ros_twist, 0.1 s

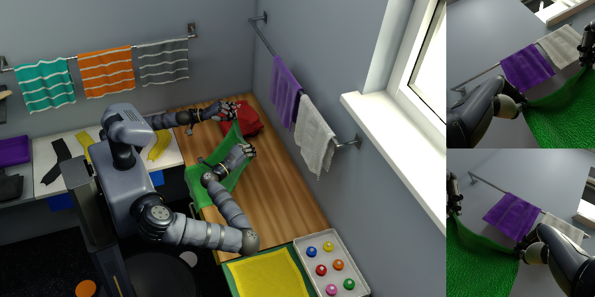R 556 9 1053, 90 19 -40, 39 8 92, 0, tips 15 44 124, 22 53 126, 4 50 125, -12 47 121, -28 49 109. L 585 211 1053, 81 -43 -40, -35 19 -92, 0, tips 15 -41 124, 22 -51 126, 5 -48 126, -12 -46 122, -28 -88 110. Base. Camera -98 -1083 2397, 30 62 -73, 90 -44 -1

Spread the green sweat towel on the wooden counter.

right_twist: {linear: {x: 0.088, y: -0.022, z: -0.089}, angular: {x: -0.09, y: 0.30, z: 0.01}}
right_gripper: {position: 0.000}
right_thumb: {thumb_x: 0.000, thumb_y: 0.000, thumb_z: 0.000}
right_index: {index_x: 0.000, index_y: 0.000, index_z: 0.000}
right_middle: {middle_x: 0.000, middle_y: 0.000, middle_z: 0.000}
right_ring: {ring_x: 0.000, ring_y: 0.000, ring_z: 0.000}
right_little: {little_x: 0.000, little_y: 0.000, little_z: 0.000}
left_twist: {linear: {x: 0.088, y: -0.024, z: -0.089}, angular: {x: 0.16, y: 0.29, z: 0.04}}
left_gripper: {position: 0.000}
left_thumb: {thumb_x: 0.000, thumb_y: 0.000, thumb_z: 0.000}
left_index: {index_x: 0.000, index_y: 0.000, index_z: 0.000}
left_middle: {middle_x: 0.000, middle_y: 0.000, middle_z: 0.000}
left_ring: {ring_x: 0.000, ring_y: 0.000, ring_z: 0.000}
left_little: {little_x: 0.000, little_y: 0.000, little_z: 0.000}
cmd_vel: {linear: {x: 0.000, y: 0.000}, angular: {z: 0.00}}
